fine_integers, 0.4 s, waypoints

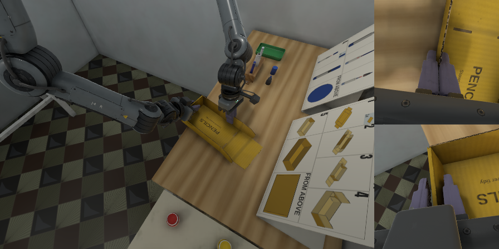R 292 -25 834, 13 79 -60, 97 -23 -9, 22. L 456 -9 828, 22 -9 -97, -23 -97 4, 5. Base. Camera 530 -448 1445, -30 45 -84, 86 50 -4
29177,-2517,83387,-18914,-14291,-8588,2217,45643,-939,82780,30323,-3521,3584,534,0,0,0

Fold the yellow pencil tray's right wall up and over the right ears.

29129,-2492,83389,-18895,-14302,-8580,1017,45677,-954,82780,30329,-3461,3593,0,18,8,3
